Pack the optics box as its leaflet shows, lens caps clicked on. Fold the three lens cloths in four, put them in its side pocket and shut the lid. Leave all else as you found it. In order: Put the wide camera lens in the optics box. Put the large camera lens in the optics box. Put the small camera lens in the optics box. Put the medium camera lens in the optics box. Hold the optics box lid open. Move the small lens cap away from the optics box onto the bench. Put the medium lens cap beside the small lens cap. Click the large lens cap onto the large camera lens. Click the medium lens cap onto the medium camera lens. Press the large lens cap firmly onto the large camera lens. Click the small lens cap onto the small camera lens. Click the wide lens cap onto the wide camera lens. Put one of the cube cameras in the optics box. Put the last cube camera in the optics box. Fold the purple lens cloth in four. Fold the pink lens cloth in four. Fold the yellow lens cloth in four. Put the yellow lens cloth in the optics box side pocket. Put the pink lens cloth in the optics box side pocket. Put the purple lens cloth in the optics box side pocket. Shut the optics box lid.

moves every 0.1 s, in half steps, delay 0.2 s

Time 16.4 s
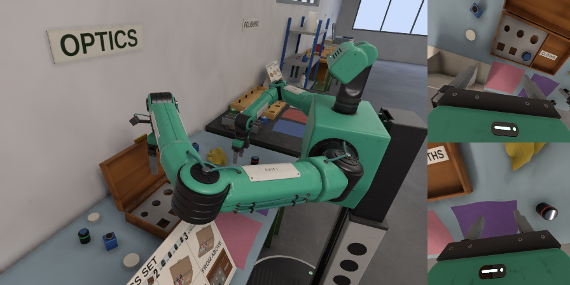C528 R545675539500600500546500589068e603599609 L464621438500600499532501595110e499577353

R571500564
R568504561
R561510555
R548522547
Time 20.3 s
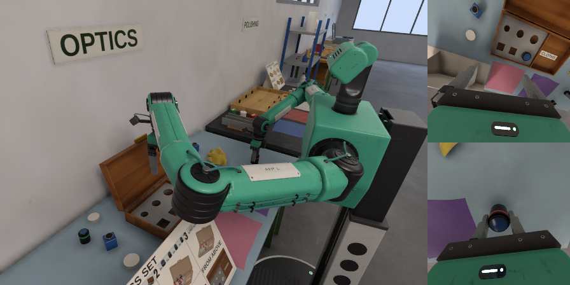C528 R571687565500600500546500589044e643598612 L464621438500600499532501595110e499577353

R472442480e464488506
R455458469
R440474459
R431488452
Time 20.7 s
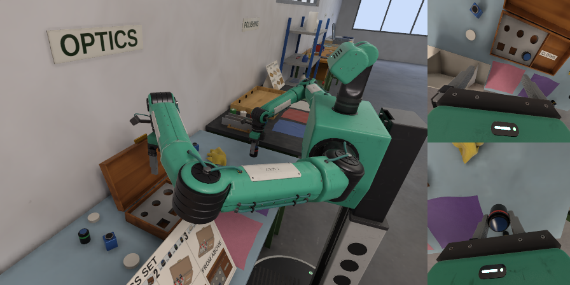C528 R566674561500600500546500589044e642595612 L464621438500600499532501595110e499577353

R422494446
R420496445
R419496443
R419496443e390502476
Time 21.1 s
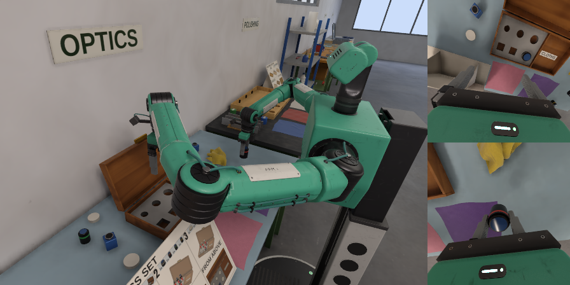C528 R550672551501600500546500589044e619596612 L464621438500600499532501595110e499577353

R422498444e394500469
R422496446e401502464
R420496445e406506460
R420496445e408506453
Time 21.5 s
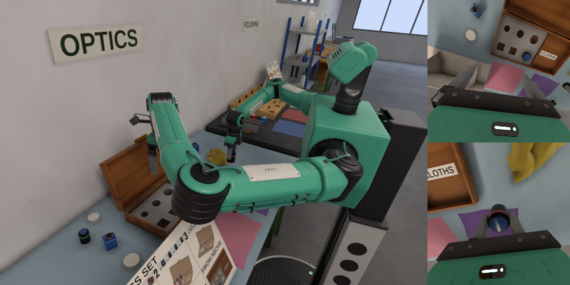C528 R532672539501600500546500589044e595596607 L464621438500600499532501595110e499577353

R420496447e413504450
R420496447e419504448
R420496447
R420496445
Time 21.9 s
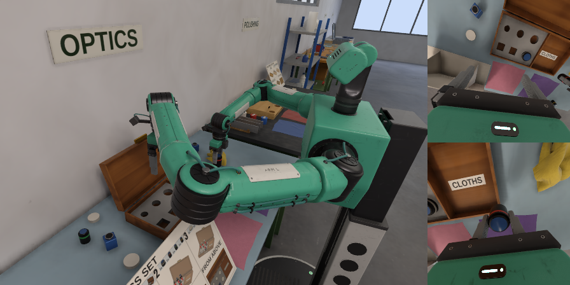C528 R513672527501600500546499589044e575597597 L464621438500600499532501595110e499577353

R422496446
R422496446
R420496447
R421496449
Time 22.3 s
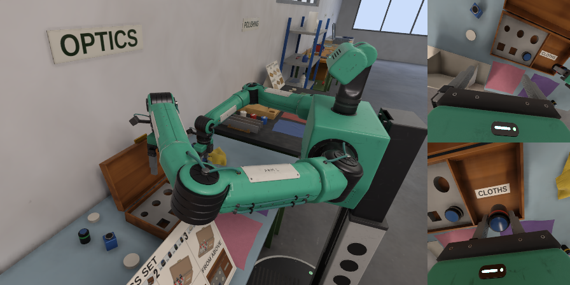C528 R495672514501600500546499589044e558598584 L464621438500600499532501595110e499577353

R420496447
R421496449
R421498449
R429504454
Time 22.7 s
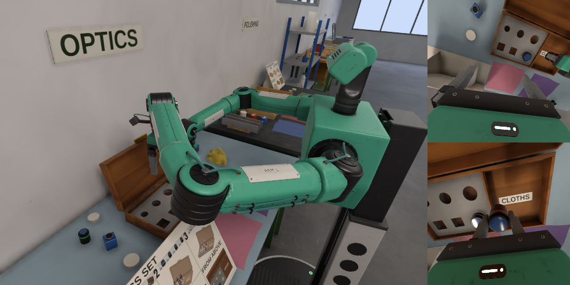C528 R477672502501600500546500589044e545600567 L464621438500600499532501595110e499577353

R440512459
R456526471
R473536484
R485542494
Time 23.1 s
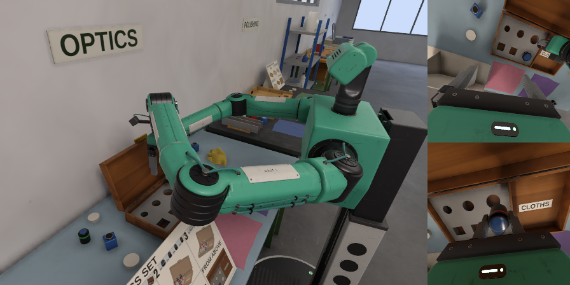C528 R462674492501600500546500589044e536602549 L463621438500600499532501595110e499577352

R496542499
R503536501
R503528503
R503516501
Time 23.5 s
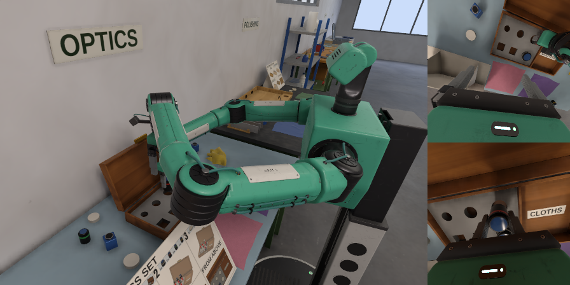C528 R459684490500600500546500589044e534608541 L464621438500600499532501595110e499577353

hold
hold
hold
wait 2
R506496504
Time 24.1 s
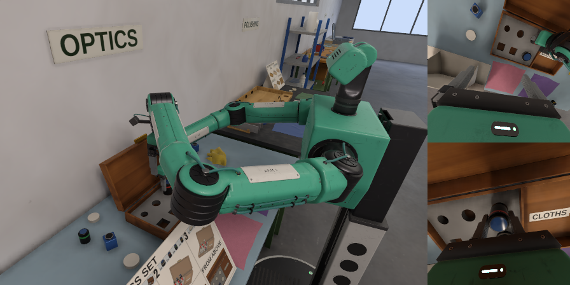C528 R459687490500600500546500589044e534610540 L464621438500600499532501595110e499577353

hold
hold
R503496501
hold
hold
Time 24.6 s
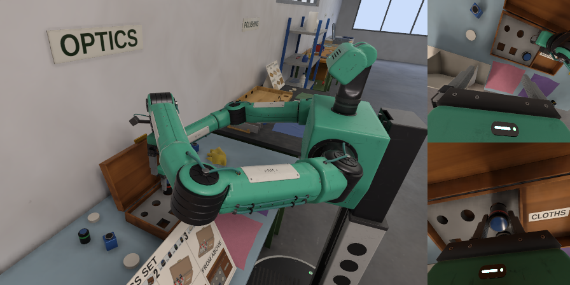C528 R459687491500600500546500589044e534610541 L464621438500600499532501595110e499577353

R504498501
R504500501
R503504501
R503508501
R503512501
R503514501
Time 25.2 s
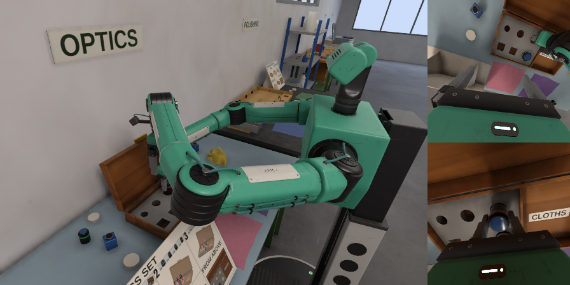C528 R459688491500600500546500589044e534610541 L464621438500600499532501595110e499577353

R503514501
R503514501
R504508501
hold
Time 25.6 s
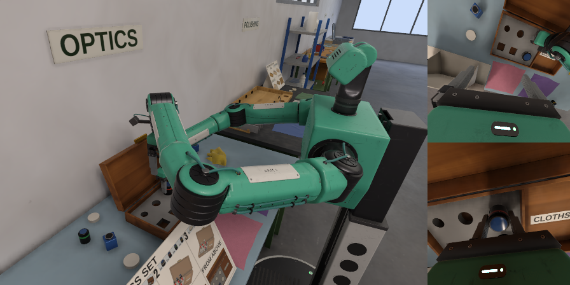C528 R459692491500600500546500589044e535612540 L464621438500600499532501595110e499577353

R503496501
hold
hold
R503498501500500500514
hold
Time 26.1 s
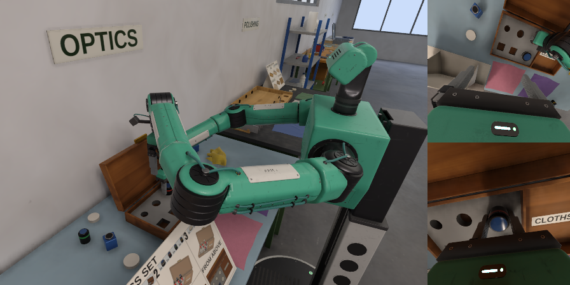C528 R459693491500600500546500589044e535613540 L464621438500600499532501595110e499577353

hold
hold
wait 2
R504494501 L503494501
R504484501e498486494 L503484501e498486505
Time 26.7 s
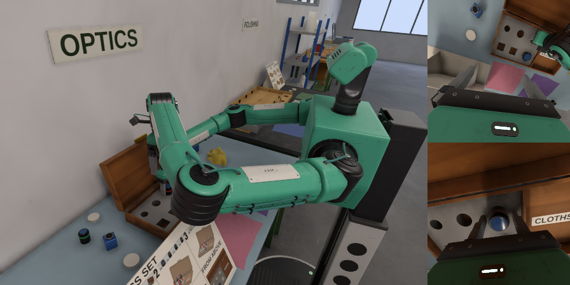C528 R459693491500600500546500589058e535613539 L464621438500600499532501595110e499577353

R503468501e498470494 L504468501e498472505
R503454501e498464494 L505454502e498466505
R504454501e499466496 L504454501e498464505
R503462501e500470494 L503464501e498468505
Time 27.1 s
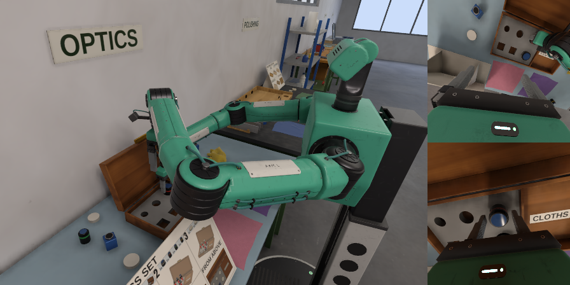C528 R459688491500600500546500589058e534609540 L464616438500600499532501595110e499574353

R503466501e499470492 L503466501e498470505
R503466501e499470492 L503466501e498468505
R503464501e500468494 L503464501e498466505
R504464501e500470494 L503464501e498468505
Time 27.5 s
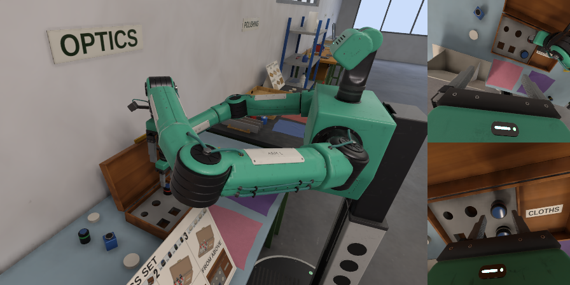C528 R459680491500600500546500589058e534601540 L464608438500600499532501595110e499566353

R504462501e500468494 L503462503e498468505
R503464501e499468492 L505464502e498466505
R503466501e499470492 L504466501e497468503
R504474501e501474489 L503474501e497470503
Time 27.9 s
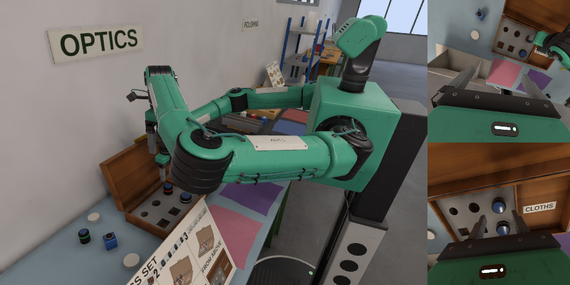C528 R459672491500600500546500589058e534594540 L463600438500600499532501595110e499558353

L503486501
R503496501
hold
hold
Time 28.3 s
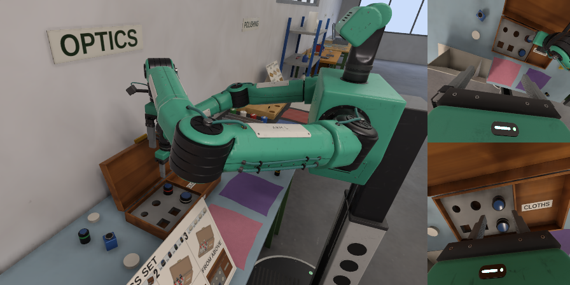C528 R459668490500600500546500589058e535588539 L464596438500600499532501595110e499552352

hold
R541500515
R580504530
R596506539
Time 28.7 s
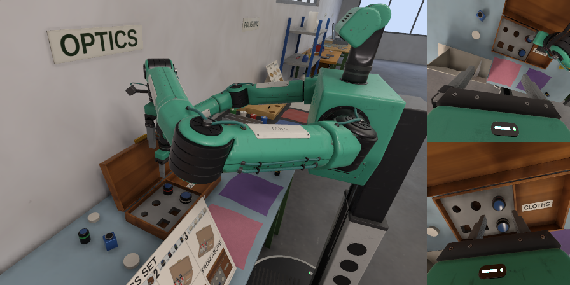C528 R460668491500600500546500589058e535588539 L463596438500600499532501595110e499552352

R595506537
R593508536
R592508534
R594508533
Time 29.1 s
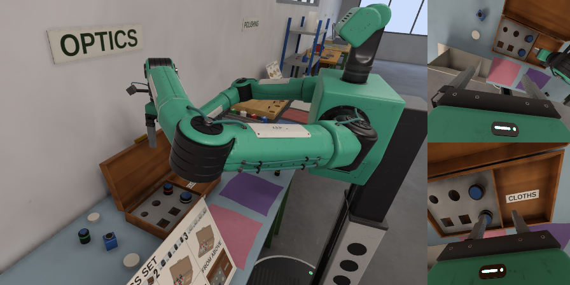C528 R480670499500600500546500589058e542587559 L464596438500600499532501595110e499552353

R595508535
R595506537
R593506536500500500497
R593508536
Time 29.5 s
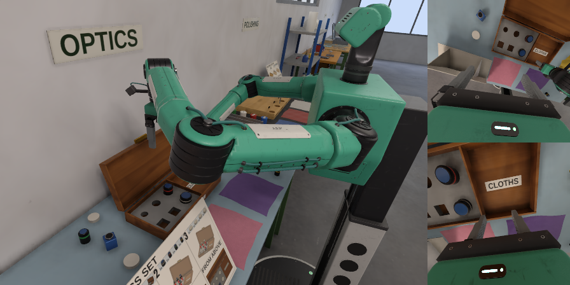C528 R500672506500600500546500589058e552586574 L463596438500600499532501595110e499552352

R592508534
R592508534
R592508534
R592508534
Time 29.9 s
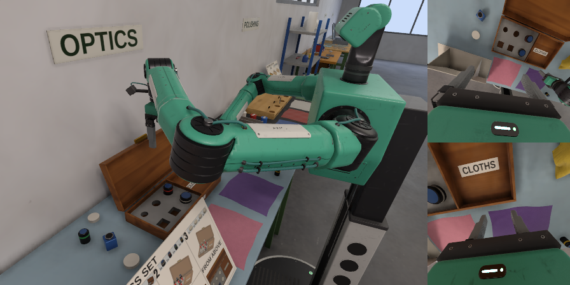C528 R520674514499600500546500589055e564586587 L464596438500600499532501595110e499552352

R592508534e560496541
R592508534e564496539
R589506533e568496538
R592508534
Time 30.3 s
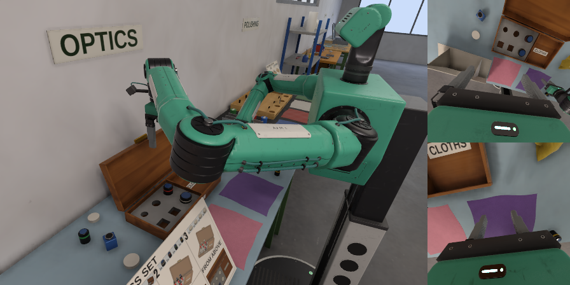C528 R540675522499600500546500589055e578586597 L464596438500600499532501595110e499552352

R592508534500500500500
R591508532
R591508532500500500497
R592508534500500500497
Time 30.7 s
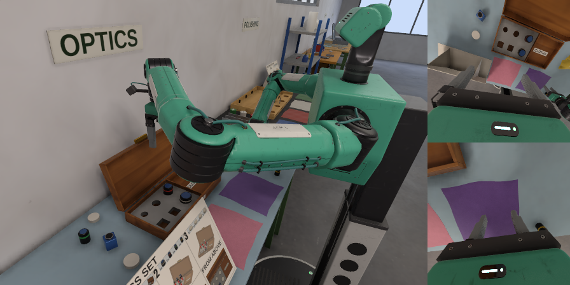C528 R560677529499600500546500589055e595586605 L464596438500600499532501595110e499552353

R592508534
R592508534
R589508533
R584512530
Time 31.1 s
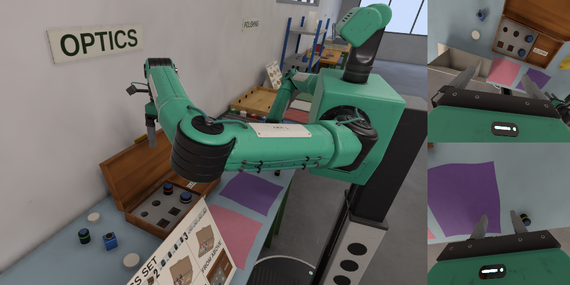C528 R580679537499600500546501589052e616584611 L464596438500600499532501595110e499552353

R576516529e592488496
R559524524
R543528519
R523520511
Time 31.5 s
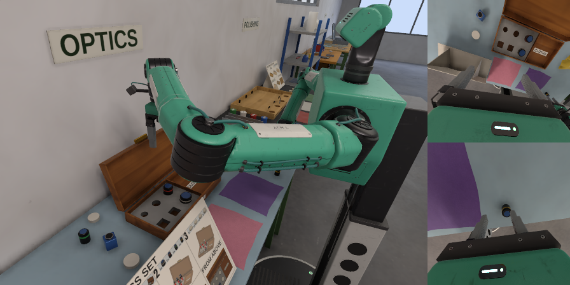C528 R597682544499600500546501589052e639581611 L464596438500600499532501595110e499552353

R507506502
hold
hold
hold
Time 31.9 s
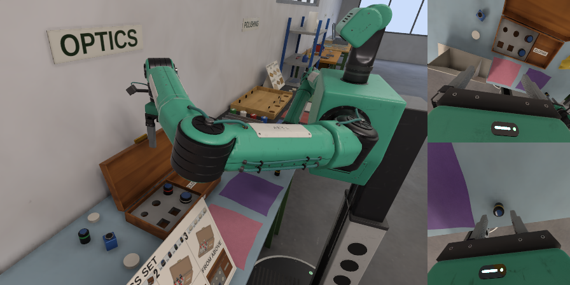C528 R601686546499600500546501589052e644580611 L464596438500600499532501595110e499552353

hold
hold
R499500496
hold
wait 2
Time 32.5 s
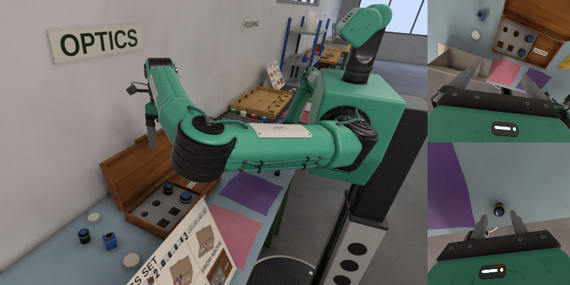C528 R601686546499600500546501589052e643580611 L464596438500600499532501595110e499552353

R502514499
R500530500
R497536499
R498536501
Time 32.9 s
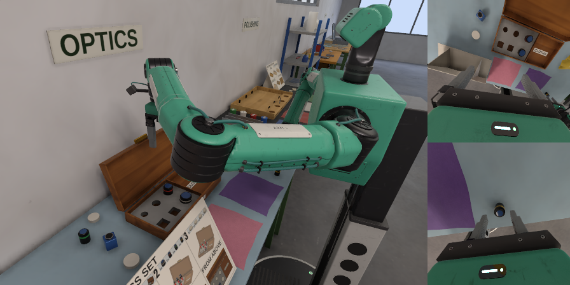C528 R601687546499600500546500589052e643581611 L464596438500600499532501595110e499552353

R500532500
R501526497
R501514497
hold
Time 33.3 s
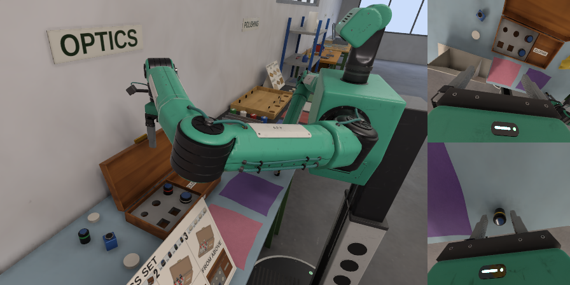C528 R601696546499600500546500589052e638585611 L464596438500600499532501595110e499552353

R502498499
hold
hold
R502498499500500500460
R502498499500500500460
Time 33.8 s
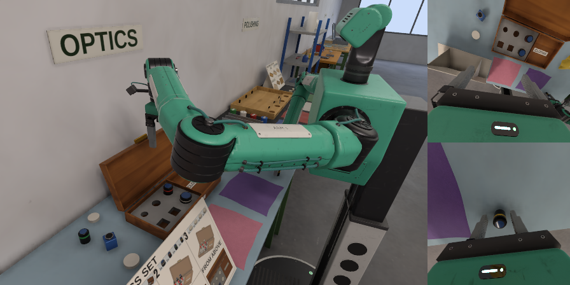C528 R601698546499600500546501589052e636586611 L464596438500600499532501595110e499552353

R501498497500500500460
hold
hold
hold
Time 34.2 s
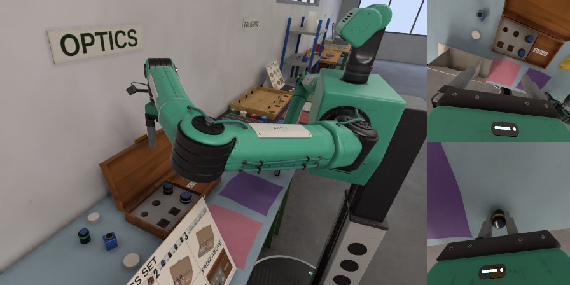C528 R601697546499600500546501589028e637586611 L464596438500600499532501595110e499552353

R494476496
R484452491
R470442481
R459444472
R448448465
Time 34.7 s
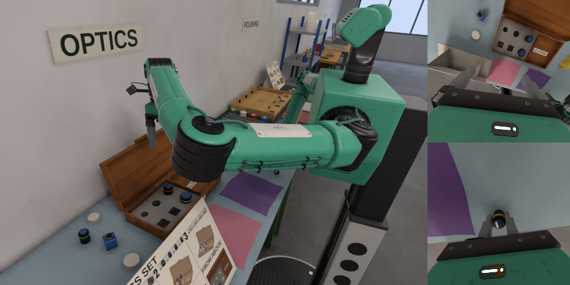C528 R599692545499600500546501589028e638585611 L464596438500600499532501595110e499552353

R443454463
R443462458
R450470460
R470482474
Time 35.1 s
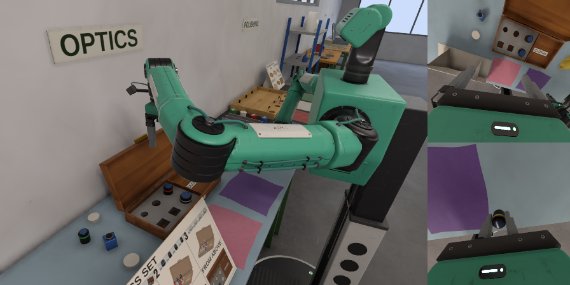C528 R588681538499600500546500589028e628586611 L464596438500600499532501595110e499552353

hold
hold
hold
hold
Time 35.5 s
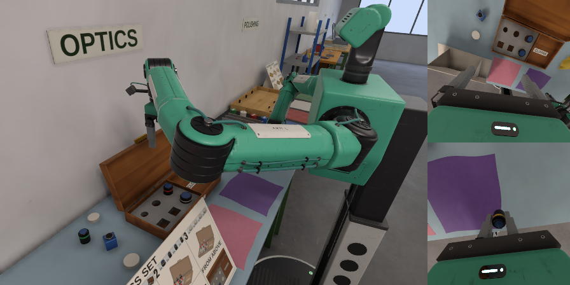C528 R580677533500600500546500589028e619588610 L463596438500600499532501595110e499552353

hold
B503500500
B511500500
B523500500
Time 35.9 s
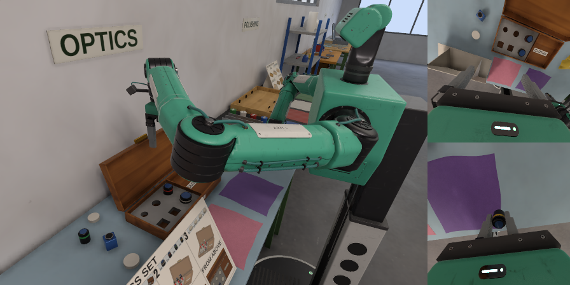C528 R581677533499600500546501589028e619588610 L464596438500600499532501595110e499552353

B534500500
B542500500
B547500500
B550500500
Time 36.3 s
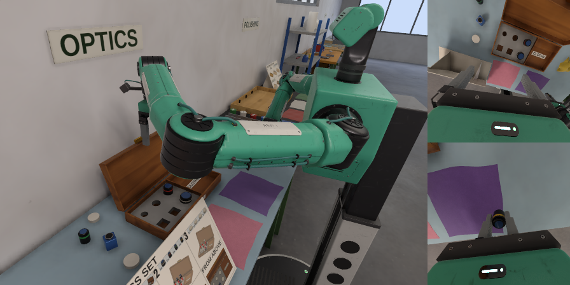C528 R572677535499600500546501589028e610588613 L456595441499600499532501595110e490552356

B550500500
B546500500
B539500500
B531500501
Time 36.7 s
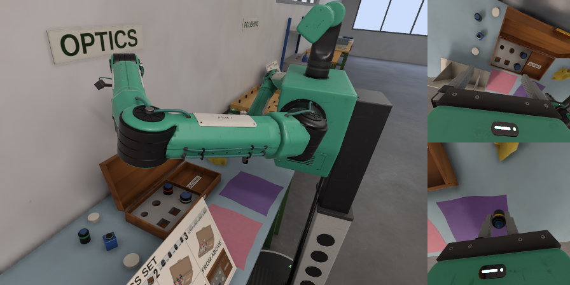C528 R551677543499600500546501589028e590588620 L434596448500600499532501595110e470552363

B521500501
B509500500
hold
hold
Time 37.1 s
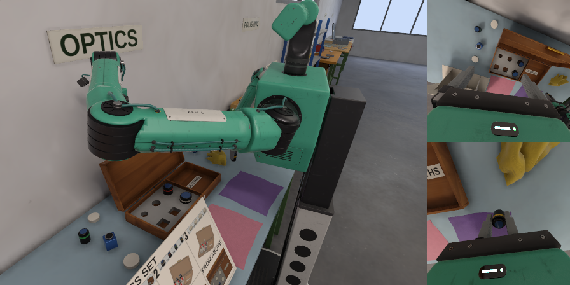C528 R537678547500600500546500589028e576588624 L420596452500600499532501595110e457552366

hold
hold
hold
hold
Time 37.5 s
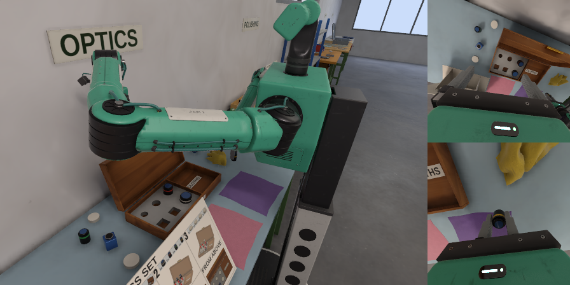C528 R538677547499600500546501589028e576588625 L422595452499600499532501595110e456552367

hold
hold
R474492473 L483512470500492500493
R445486449 L462530439500486500486
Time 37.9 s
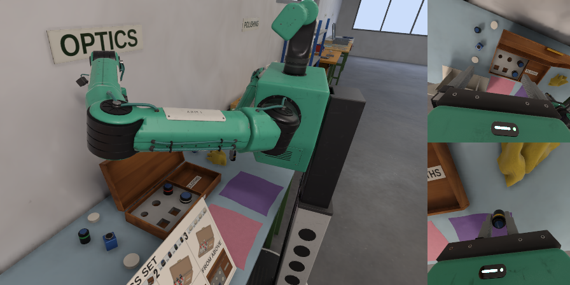C528 R537677547499600500546501589028e576588625 L420596452500600499532501595110e456552367

R431484439 L451538426502484499500
R432484437 L451536426502482499493
R434484438 L457532430500482500500
R438484441e405512458 L462532433501484502494
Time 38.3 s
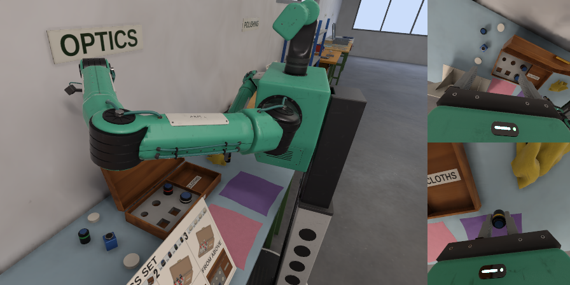C528 R528675539500600500546500589028e561593621 L414601442500600500523500597096e459556361

R438486443e410508455 L464536438501484502500
R438488441e415506451 L465544448500484500496
R436492437e420512445 L471556464498486501500
R436494435 L478568478500490500497
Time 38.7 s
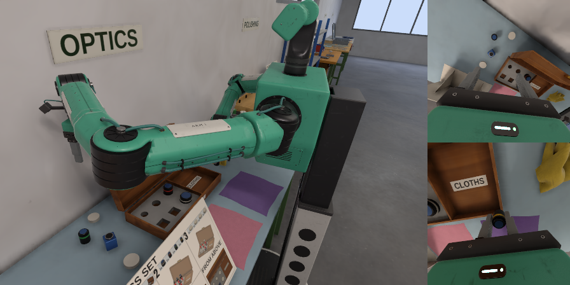C528 R513672526499600500546500589028e540596611 L405609427500600500511500599083e462560354

R438496437 L484576491500492500500
R436498435 L487580498501492502496e489524517
R437500435 L488582502501492502500
R437498435 L488582502499492503497
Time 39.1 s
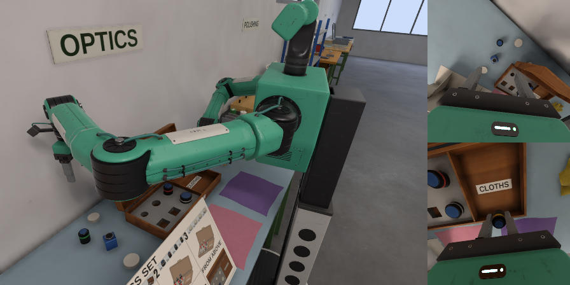C528 R498671511500600500546500589028e523599599 L398624421501600500502500600076e463566353

R438498437 L490584501498494501500
R436500437 L490584501500494500496
R436500435 L490584501501492502500
R437498435 L488582502501492502497
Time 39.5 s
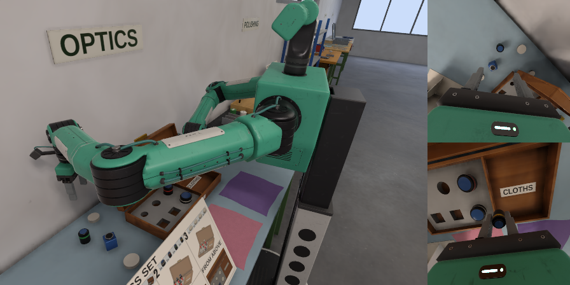C528 R484672496500600500546500589028e510601584 L395644421500600500496500600069e461572356

R438498437 L489578499500492500500
R438498437 L492576501500492500500
R438498437 L494570502
R437498435 L497566503
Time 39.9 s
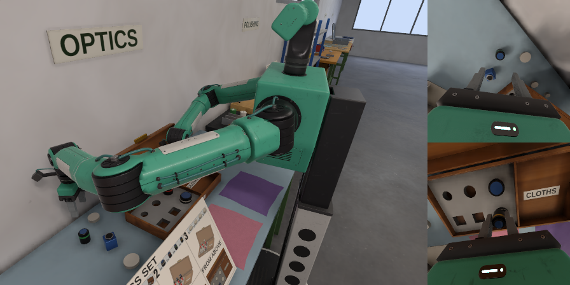C528 R469672482500600500546500589028e501601567 L392663421501600500490500600062e459580361

R437498435 L499560503e493528528
R438500437 L499554503e493524528
R442506442 L501530502
R448516448
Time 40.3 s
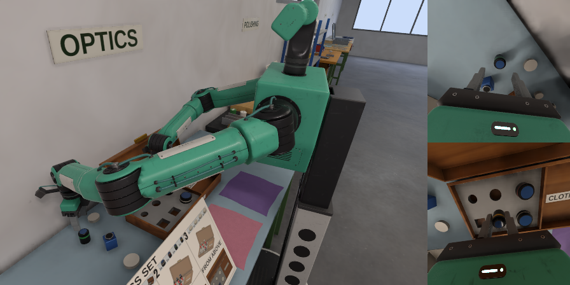C528 R454672467500600500546500589028e494601549 L391678421501600500489500599062e457587366

R460530459 L503496501
R473542471
R485544486
R494544496
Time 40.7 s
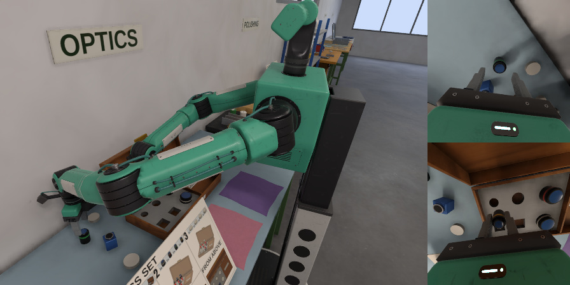C528 R443677455500600500546500589028e492602532 L390683421500600500489500599062e457589368

R500538500
R503530501
R503516501500500500500
R503504501
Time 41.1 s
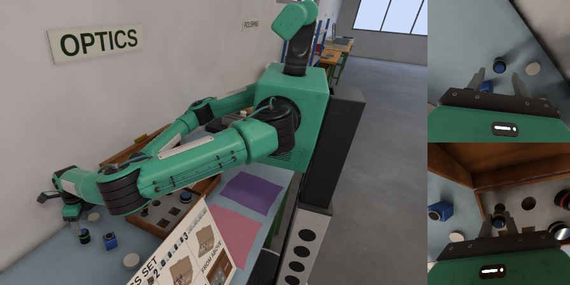C528 R440686452499600500546500589028e494606525 L390683421500600500489500599062e457589368

hold
hold
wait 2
R505496502 L504496501
R506496504 L505494502
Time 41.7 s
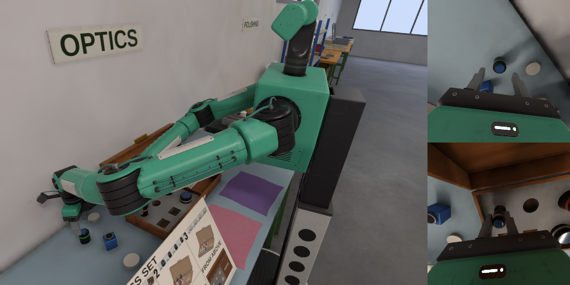C528 R440689452500600500546500589028e494608524 L390683421500600500489500599062e457589368

hold
hold
hold
R499498504 L503516501
R497500510 L501536502
